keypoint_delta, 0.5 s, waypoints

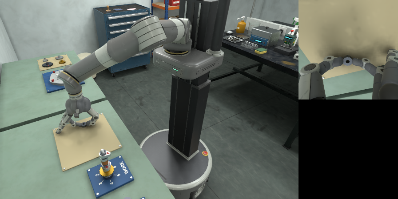R -339 690 756, -1 100 0, -99 -1 -16, 22, tips 0 -25 157, 30 116 164, 0 20 159, -30 111 167. Base. Camera 1551, -1 58 82, 100 1 0

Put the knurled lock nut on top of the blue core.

R500485499488501498517501502t500507497i500489507m500489495r500487507 B500500500
